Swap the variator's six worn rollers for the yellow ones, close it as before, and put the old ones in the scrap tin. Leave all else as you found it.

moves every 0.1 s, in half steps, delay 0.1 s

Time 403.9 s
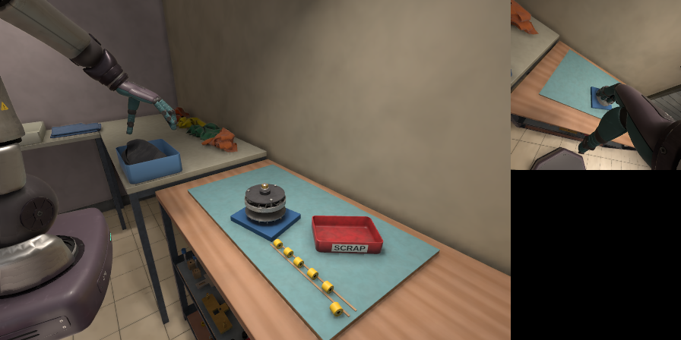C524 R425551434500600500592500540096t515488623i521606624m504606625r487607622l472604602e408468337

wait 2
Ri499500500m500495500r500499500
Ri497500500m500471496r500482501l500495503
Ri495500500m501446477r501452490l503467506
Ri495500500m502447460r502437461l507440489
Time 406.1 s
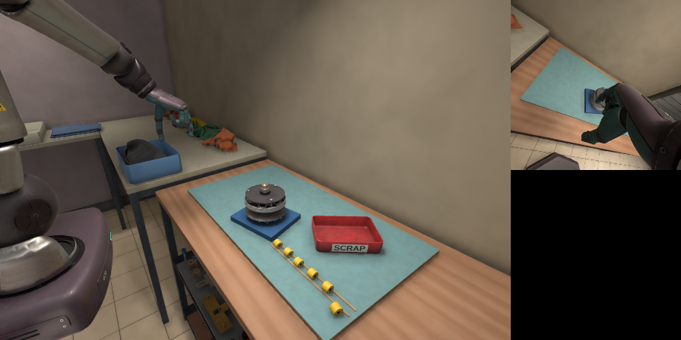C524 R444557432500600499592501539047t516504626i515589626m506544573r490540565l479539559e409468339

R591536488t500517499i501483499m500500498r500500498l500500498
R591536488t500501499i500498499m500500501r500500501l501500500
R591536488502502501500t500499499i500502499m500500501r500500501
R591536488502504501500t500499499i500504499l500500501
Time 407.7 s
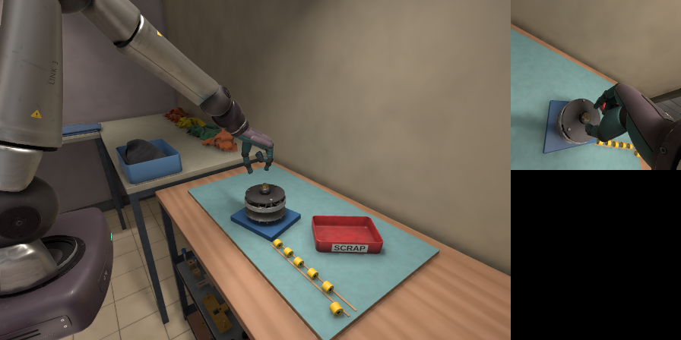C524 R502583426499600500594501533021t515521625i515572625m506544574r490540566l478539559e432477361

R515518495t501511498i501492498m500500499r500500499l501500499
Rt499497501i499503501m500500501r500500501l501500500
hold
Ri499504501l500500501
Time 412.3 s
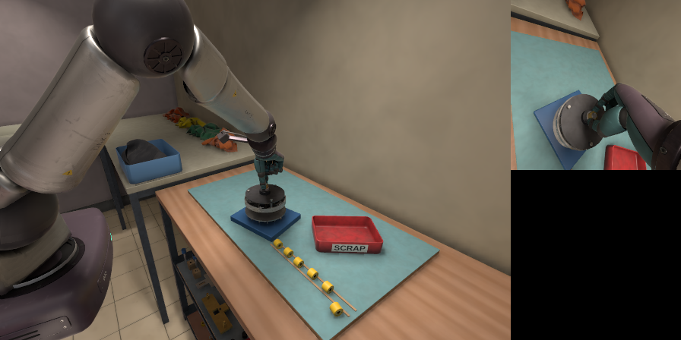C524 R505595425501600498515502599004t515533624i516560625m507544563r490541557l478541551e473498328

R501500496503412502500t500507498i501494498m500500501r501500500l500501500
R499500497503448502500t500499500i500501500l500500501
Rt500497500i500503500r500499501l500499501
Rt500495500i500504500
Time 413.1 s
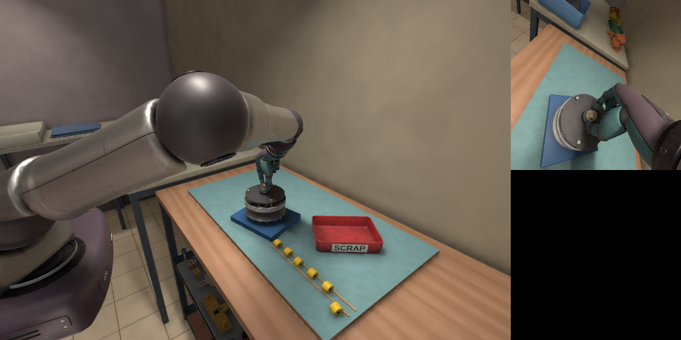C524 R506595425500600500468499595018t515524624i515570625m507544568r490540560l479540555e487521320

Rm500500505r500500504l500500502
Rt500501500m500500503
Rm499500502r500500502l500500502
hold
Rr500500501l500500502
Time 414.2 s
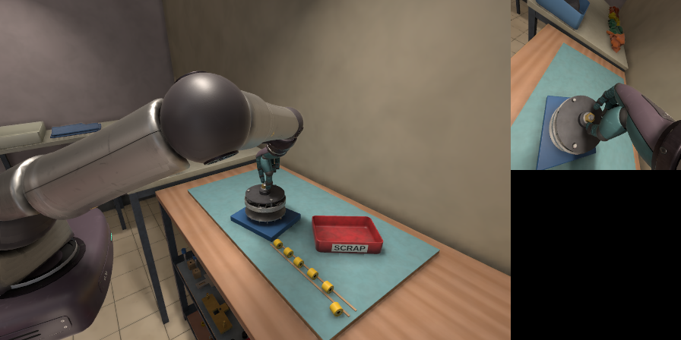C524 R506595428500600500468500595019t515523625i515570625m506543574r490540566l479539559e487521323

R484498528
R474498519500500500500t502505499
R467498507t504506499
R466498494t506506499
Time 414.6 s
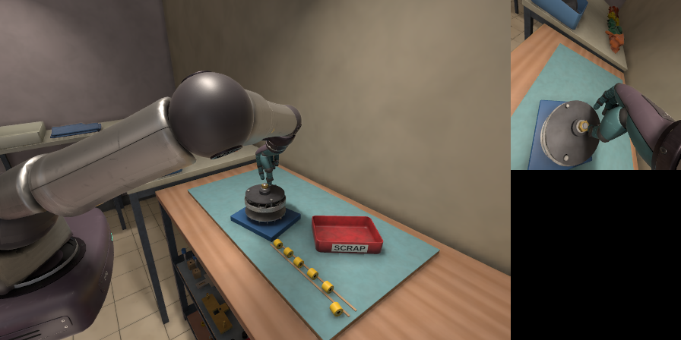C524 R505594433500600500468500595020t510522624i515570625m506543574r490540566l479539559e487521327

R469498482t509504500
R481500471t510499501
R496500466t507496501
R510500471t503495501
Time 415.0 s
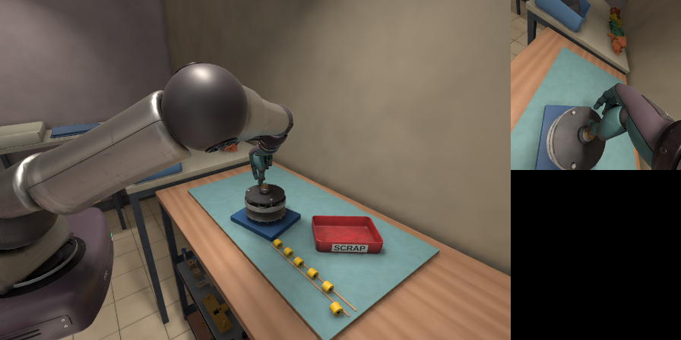C524 R500594432500600500467500595011t517530623i515570625m506543574r490540566l479539559e486519326

R520498477t500494501
R525498490t497497501
R528498501t495497501
R523498513t493498500
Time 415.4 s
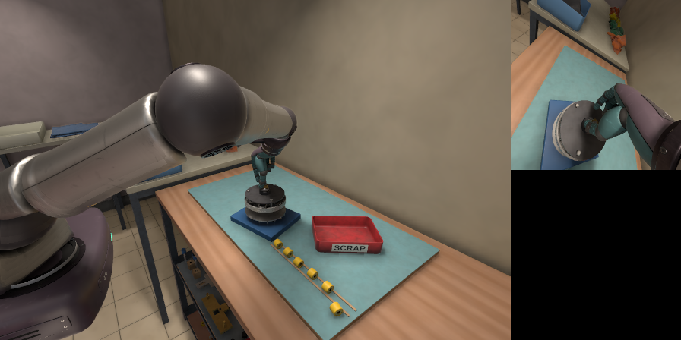C524 R503594428500600500468500595016t521525624i515570625m506543574r490540566l479539559e486519322

R515498524t493501500
R503498528t494503499
R490496529t497505499
R479498522t499506499
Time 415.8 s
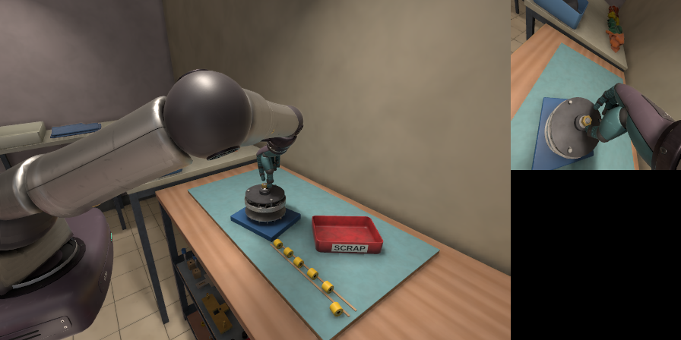C524 R506594430500600500468500595022t513520625i515570625m506543574r490540566l479539559e487521326

R471498512t502506499
R467498500t504506500e496492495
R468498486t506504500e495492485
R475498476t508501501e495494478
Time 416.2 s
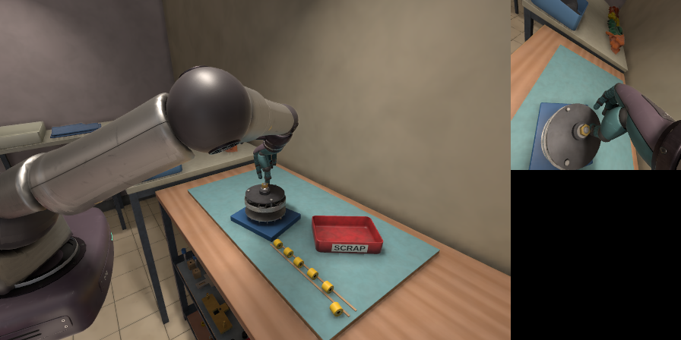C524 R503594433500600500468500595015t508527623i515570625m506543574r490540566l479539559e487520327

R489498469t507497501e496496473
R504500469t505494501
R516500472t503492501
R525500480t500492501
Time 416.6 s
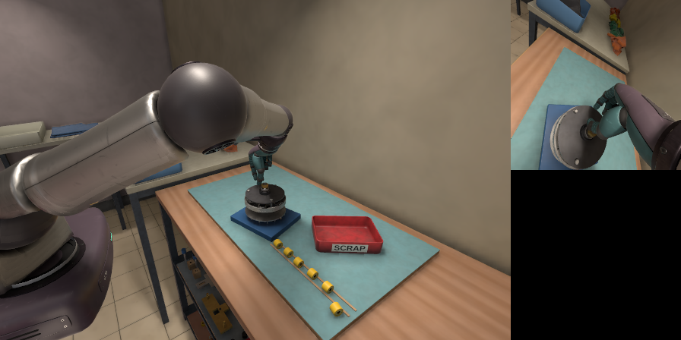C524 R500594430500600500468500595011t518531623i515570625m506543574r490540566l479539559e486519324

R530498494t497493501
R526498508t496494501
R520498520t494497501
R507498526
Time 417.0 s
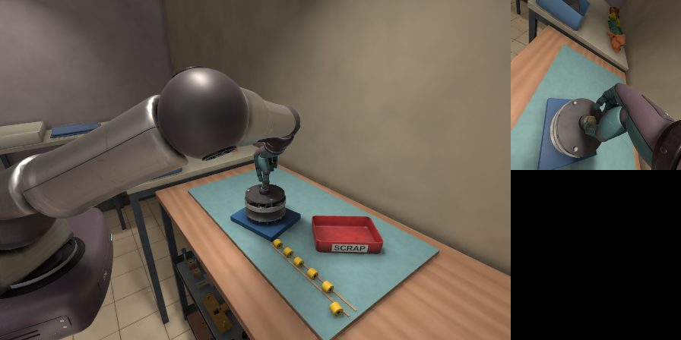C524 R505594428500600500468500595021t519521625i515570625m506543574r490540566l479539559e487520323

R496498528t495503500
R484498525t497506499
R475498517t499508499
R469498504t503510499
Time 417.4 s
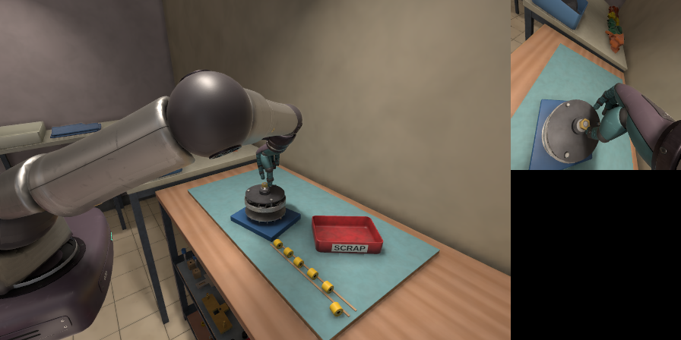C524 R506594432500600500468500595025t511517625i515570625m506543574r490540566l479539559e487521327

R467498492t506509499
R470498480t509507500
R482500469t510500500
R499500466t507497501
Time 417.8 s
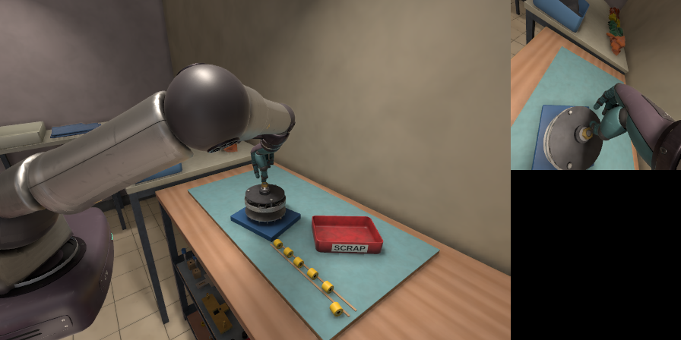C524 R501593433500600500467500594011t512531623i515570625m506543574r490540566l479539559e486519326

R513500470t504494501
R521498478t501493501
R527498491t498492501
R527498503t496493501
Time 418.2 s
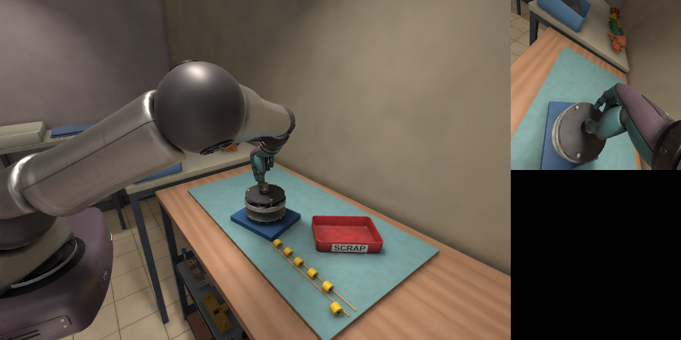C524 R502593428500600500468500595013t521529624i515570625m506543574r490540566l479539559e486519323

R523498515t494495501
R512498525t493499500
R500498529
R487498527t496505500
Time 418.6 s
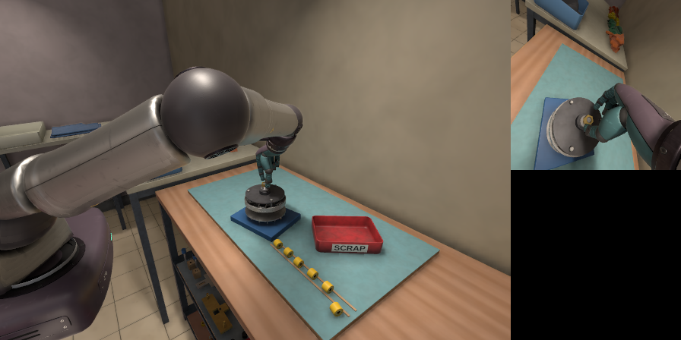C524 R506593429500600500468500595023t517518625i515570625m506543574r490540566l479539559e487520325

R477498521t498506500e502500516
R469498511t501508500e498496506
R465498499t504509499e496494495
R468498486t508508499e494490487
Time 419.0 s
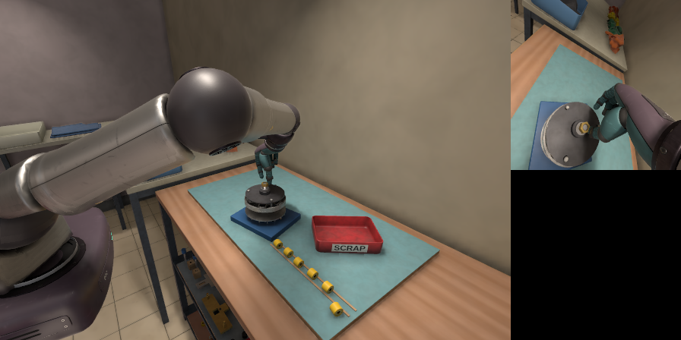C524 R505593433500600500468500595022t507520625i515570625m506543574r490540566l479539559e487520327

R475498476t512505500e494492477
R490500467t512498501
R506500468t507495501
R516500475t503493501
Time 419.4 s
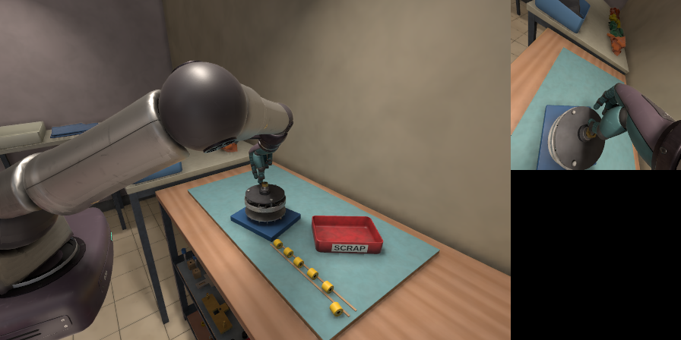C524 R500593431500600500467500595010t517532623i515570625m506543574r490540566l479539559e486519324

R526498486t500492502
R527498499t497493502
R527498510t495494501
R517500521t493497500
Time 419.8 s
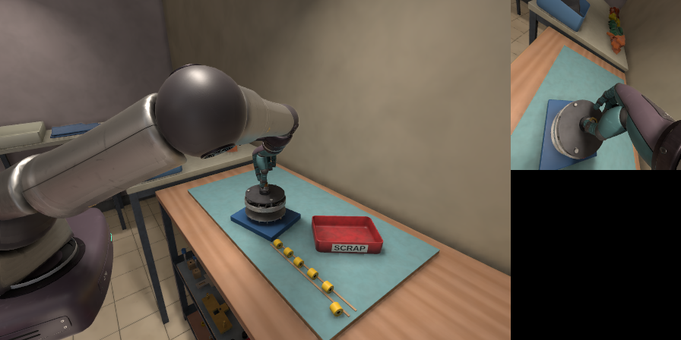C524 R504593428500600500468500595018t522524625i515570625m506543574r490540566l479539559e486520323

R506498528t493501499
R491498528t494504499
R479498525t497506499
R470498516t499507499
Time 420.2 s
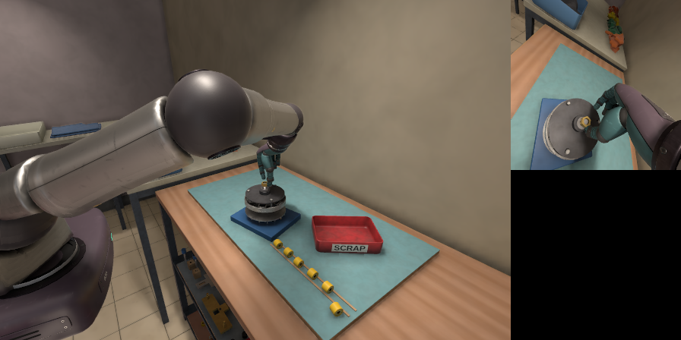C524 R506593431500600500468500595024t513518625i515570625m506543574r490540566l479539559e487521326

R466498504t503507500
R466498490t506506500
R472500477t509502501
R486500470t508497501
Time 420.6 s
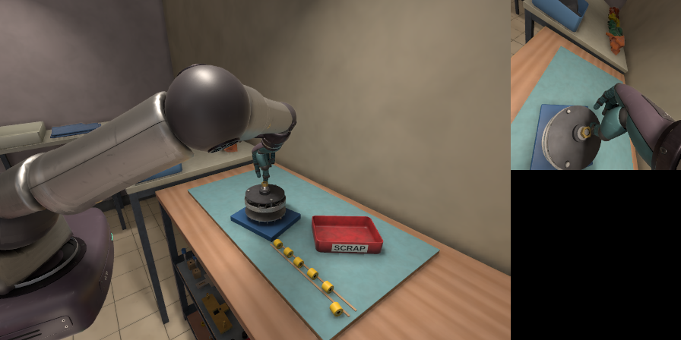C524 R502593433500600500467500595012t509530623i515570625m506543574r490540566l479539559e486519327

R502500468t505495501
R516498468t502494501
R528498468t499494501
R528498473
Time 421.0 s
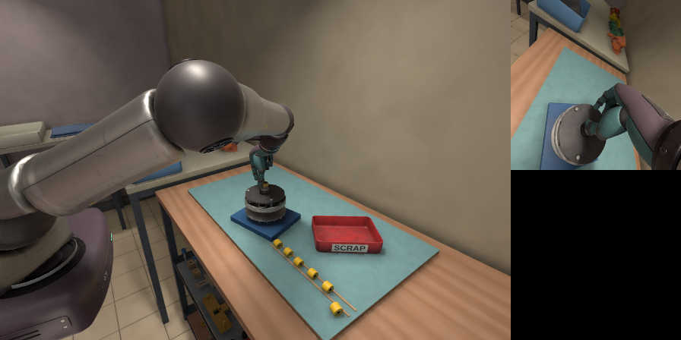C524 R501593428500600500468500595015t519527624i515570625m506543574r490540566l479539559e486518323

R519498482t497497500
Rt497500500
Rt498501500
hold
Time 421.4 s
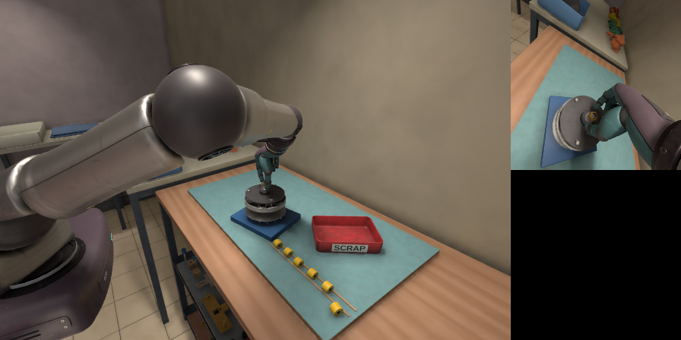C524 R505593425500600500468500595019t517523625i515570625m506543574r490540566l479539559e486519320

hold
R498500499498458499500
R498500499500420500500e534574546
R500498500500410500500
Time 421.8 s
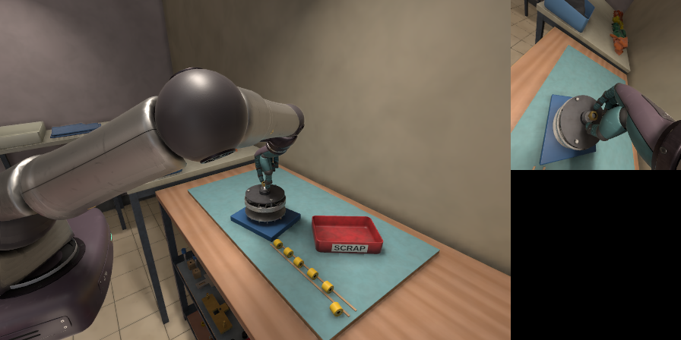C524 R505593425500600500458500591018t516524625i515570625m506543574r490540566l479539559e486520321

R498494499502426501500
R497492498500454500500
hold
hold
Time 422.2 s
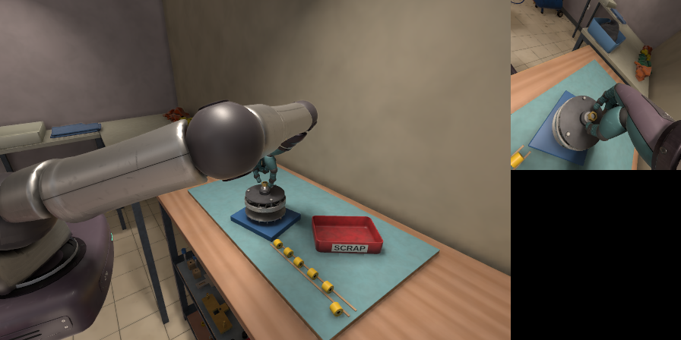C524 R505592425500600500426500567018t516524625i515570625m506543574r490540566l479539559e491530329

Rt499506500i500496501
hold
Rt500506499i500495500
Rt500506500i500493500
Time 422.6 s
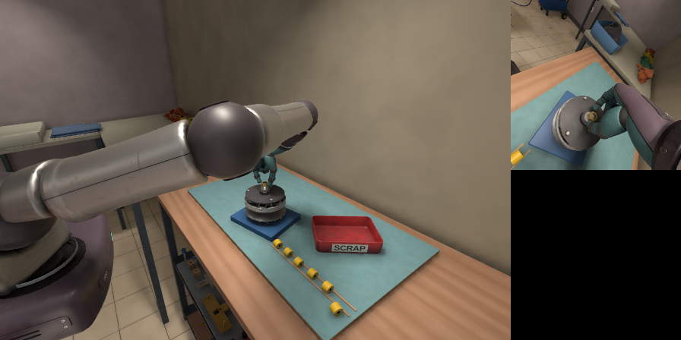C524 R505592425500600500425500566012t515529625i515567626m506543574r490540566l479539559e491530330

Ri500493500
Ri501494500
Rt500501499
Rt500507498i501492498m500500499
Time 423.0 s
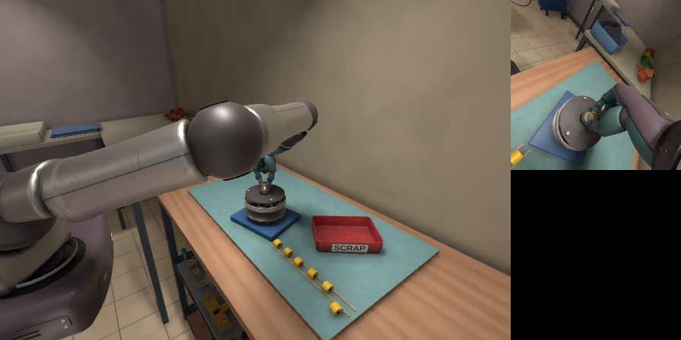C524 R505592425500600500425500566006t515532625i515562626m506543574r490540566l479539559e491530330

Rt501513495i502487495m501500497r500500497l500500498
Rt502518494i503483493
R498500499500494500500m500500497r500500497l501500497
R498498499500466500500i502484495m500500497r500500497
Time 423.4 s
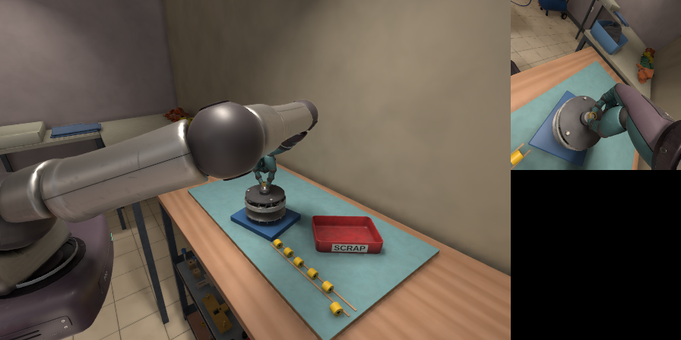C524 R505592425500600500425500566004t515533624i516560625m507543572r490540563l479540557e491530330

R498498499500438500500t502516495m500500497r500500497l501501498
R498496499500430500500m500500497r500500497l500500498
R498494499500440500500
R498494499500462500500i503484494m500500497r500500497l500500498
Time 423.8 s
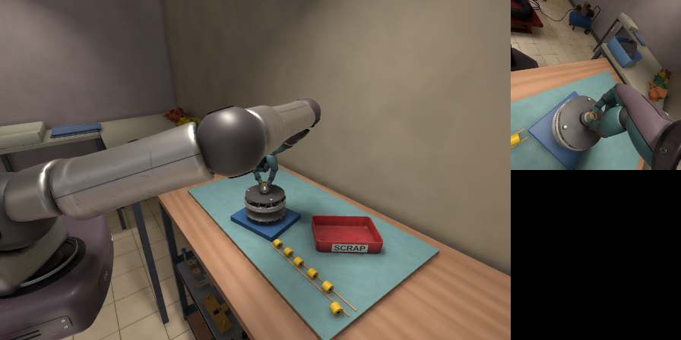C524 R505592425500600500409500541004t515533624i515560626m507544568r491540560l479540555e492533338

R499496497500480500500
hold
R499498497m500500497r499501498l500501498
hold
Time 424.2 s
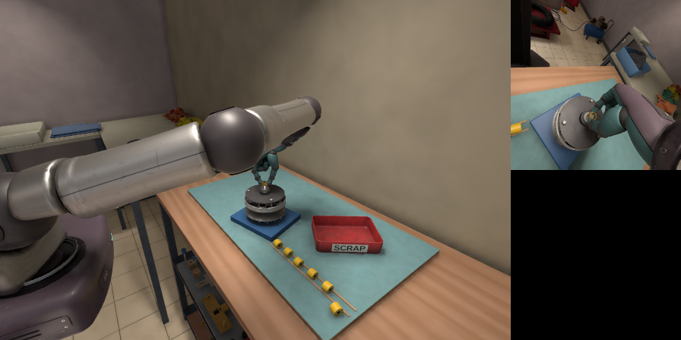C524 R505592425500600500404500529004t515533624i516560626m507544566r491540558l479540553e491534343

hold
R498478499m500501499r500502499l500501499
R492462502e499494502
R470464514500502500500e497488501
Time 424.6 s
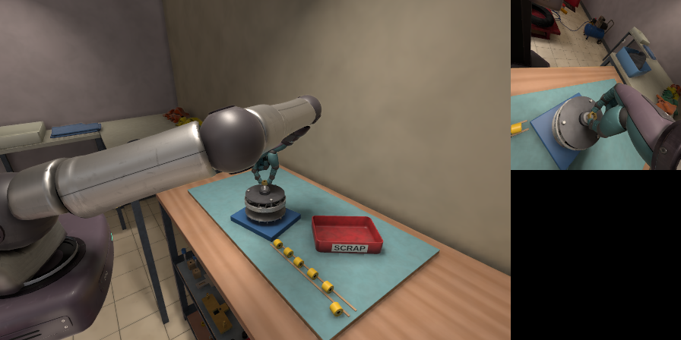C524 R505590425500600500404500529005t515533624i516560626m507544563r490541556l478542551e491534343

R442482527500504500500
R418518537500506500500
R402550543500506500500
R398576546500506500500
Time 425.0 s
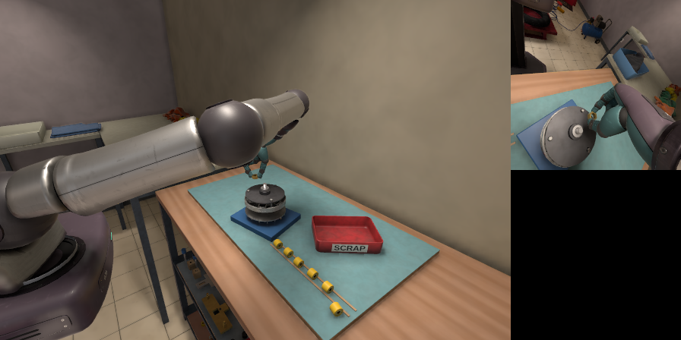C524 R496589430500600500405500531005t515533624i516560626m507545563r490542556l478542551e491532343

R400588547500506500500
R404596545502508501500t503517495r500501500e506542523
R410602542502508501500
R420604534502508501500
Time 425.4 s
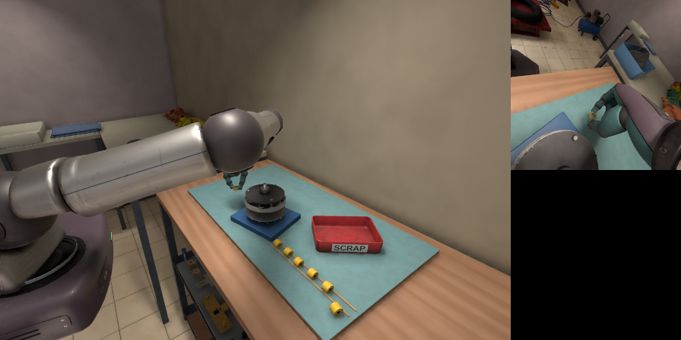C524 R480604438500600499406501535005t515533624i516560626m507545563r490543556l478542551e491535346

R434602528
R456586516
R476568508t502512496i502488496
R492538502501502498500t500504499i500496499
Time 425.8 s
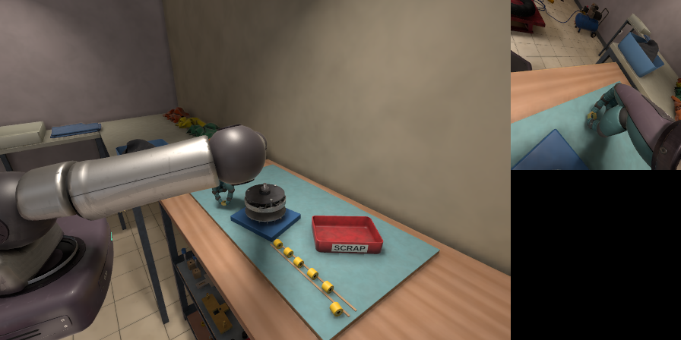C524 R470620443500600499407500537005t516533624i516560626m507545563r490543556l478542551e492543351

Rt500499500i500501500
Rt500497500i500503500
Rt500495500i500505500
Rt499491499i499509499m500501503r500498503l500498504
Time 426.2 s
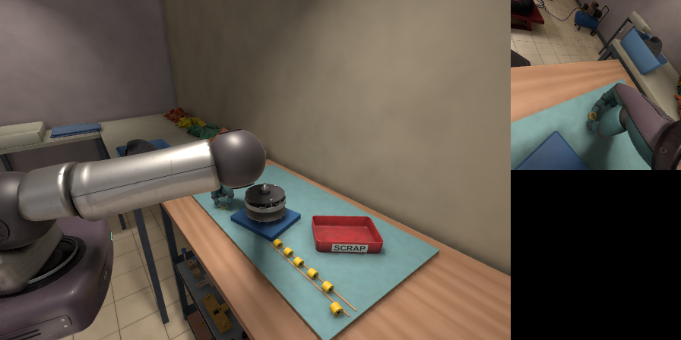C524 R470623443500600500407501538009t516530625i516563626m507545563r490543556l478542551e492545352

Rt499494500i499507500m500499506r500498506l500499503
R499498497i499503500m500500506r500499504l501498506
Rt500500501m500500506r500499503l500500503
Rt500501500m500500502r500500502l500500503
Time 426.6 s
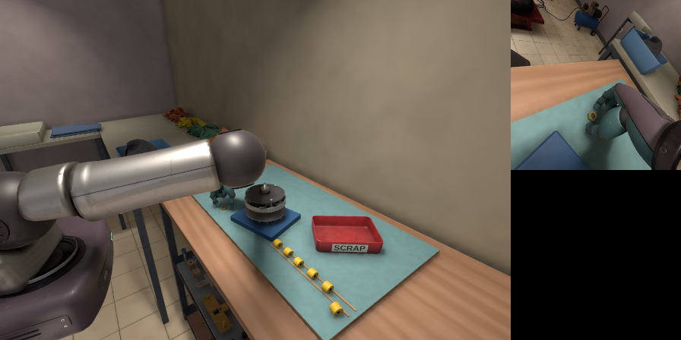C524 R470623443500600500407501538019t515523624i515570626m507544569r490541561l478540556e492545352

Rm500500502l500500502
Rm499500502r500500502
Rr500500502
Rm500500502r500500502l500500501
Rm500500502r500500502
R499488497
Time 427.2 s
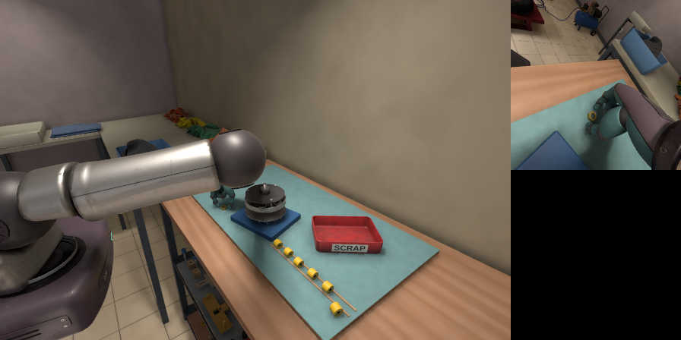C524 R470623443500600500407501538017t515524624i515569626m506544572r490541564l478540559e492545352

R499470497
R503442495t500498500i500502500m500500501l501499501
R512414493e497464486
R526398486t500496500i500503500
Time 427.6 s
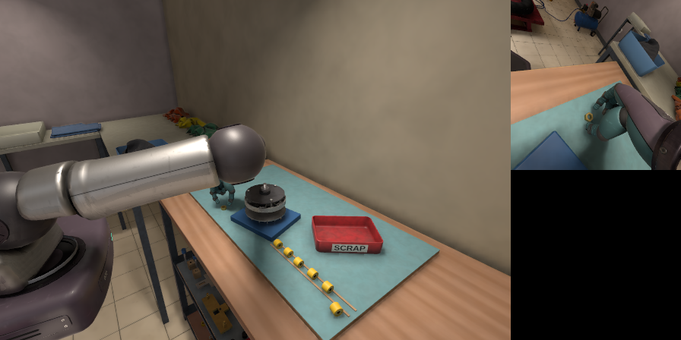C524 R470618443500600500408501538019t515524624i515570626m506544574r490541565l479539559e492543351

R545392475
R565396463t500496500i500504500
R581404457
R591416452
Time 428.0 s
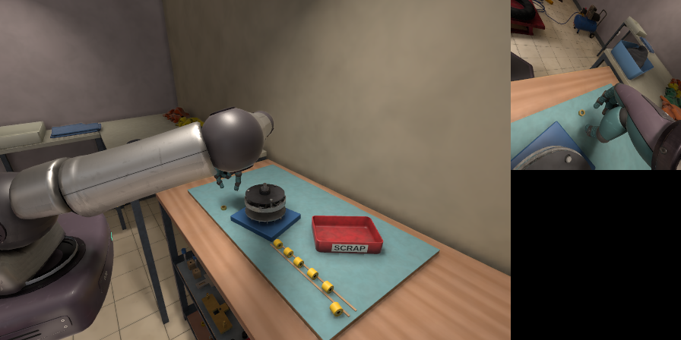C524 R478601439501600500408501538024t515520624i515574626m506544574r490541565l479539560e491535347

R601426449
R604442446
R604460446e503504488
R588482453
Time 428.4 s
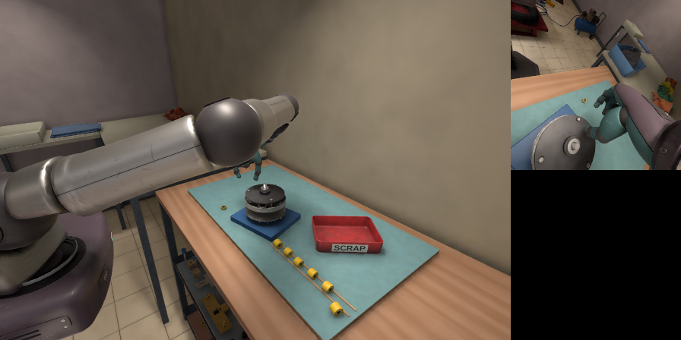C524 R494589431500600500408500538026t515519624i515575626m506544574r490541565l479539560e491531342

R565506463
R539516478500500500500
hold
hold
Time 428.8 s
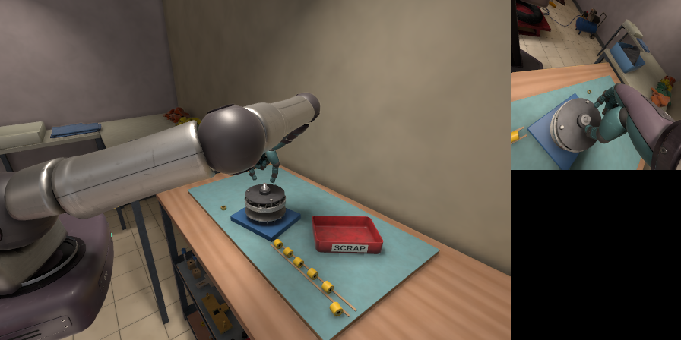C524 R505590425500600500408500538026t515519624i515575626m506544574r490541565l479539560e491533340

hold
hold
R499510497
R499522497
R499532497
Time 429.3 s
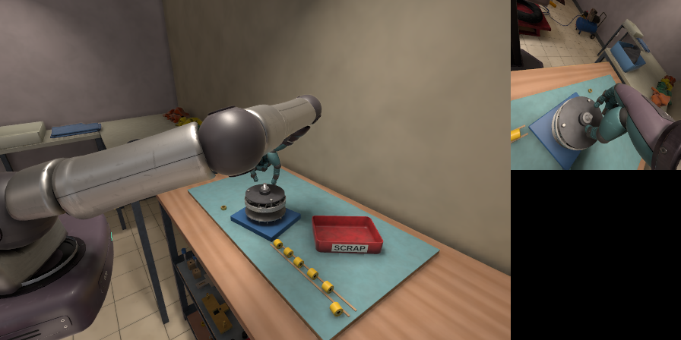C524 R505591425500600500408500538026t515519624i515575626m506544574r490541565l479539560e492534340

R498536499
R497534498
R497530498
R498520499
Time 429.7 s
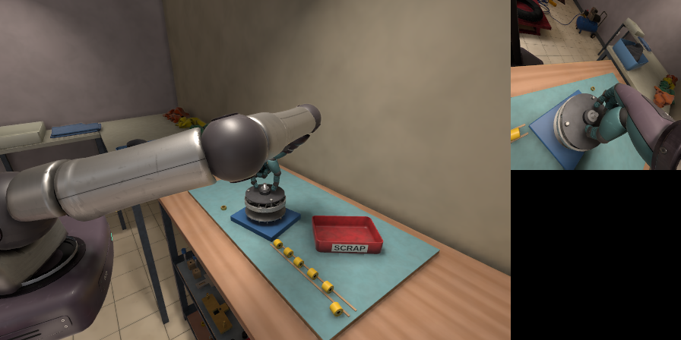C524 R505597425500600500408500538026t515519624i515575626m506544574r490541565l479539560e492536340

hold
R499502497
Rt500506500i500494500
hold
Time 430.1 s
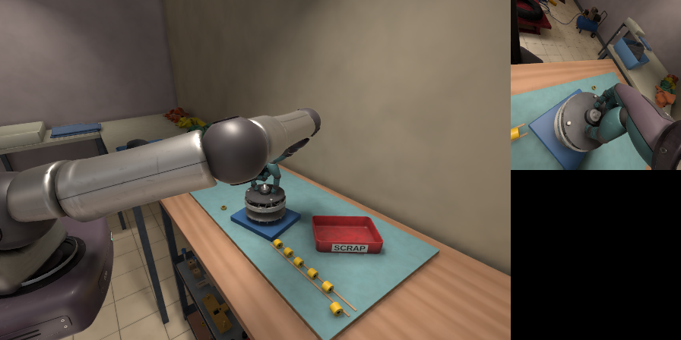C524 R505599425500600500408500538026t515519624i515575626m506544574r490541565l479539560e492537340

Rt500506500i500493500
Rt500505500i500493500
Rt500499500i500493500
Rt500499500i500491499
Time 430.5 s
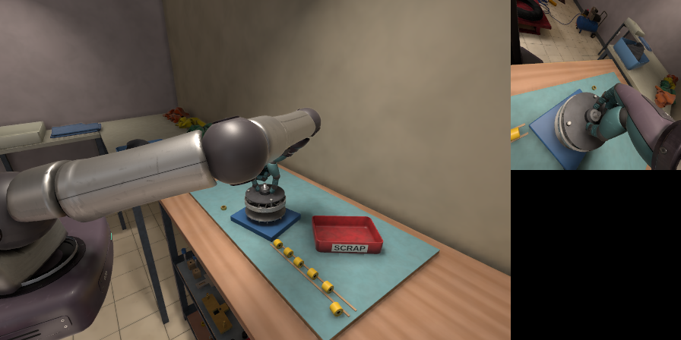C524 R505599425500600500408500538018t515524625i515570626m506544574r490541565l479539560e492537340

Rt501506499i501492498
Rt501517496i502486495m500500497r500500498l500500498
Rt502525493i503479493r500500497
Rt502526492i503476492m500500497l501500497
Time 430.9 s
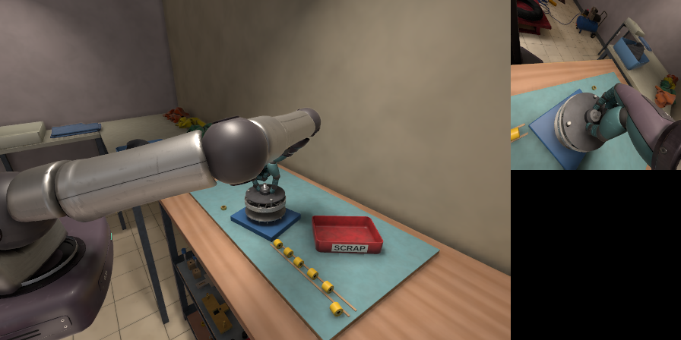C524 R505599425500600500408500538017t515524624i515567626m506544573r490541565l479539559e492537340

R498498499i504476492m500500497r500500497l501501497
R498494499m500500497r500500497
R498486499m500500497l500500498
R498480499m500500497r499500497l500500498
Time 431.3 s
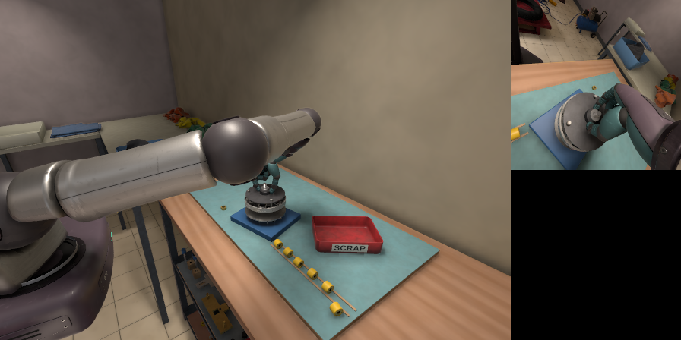C524 R505599425500600500408500538016t515525624i515567626m506544569r491541561l479540555e492537340

R498472499
R498458499m500500497r500501497l500501498
R498440499
R497424501m500500497r500501498l500501498e493472507
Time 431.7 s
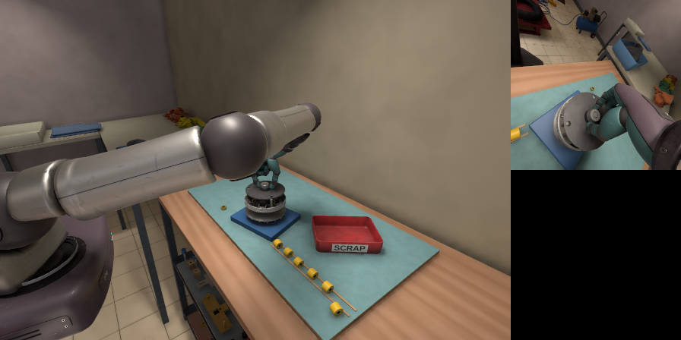C524 R505594425500600500408500538016t515525624i515567626m506544566r490541558l479540553e492535340

R494418506e492474512
R483440530
R471474555t503524493m500501499r500501499l500501499
R458508578
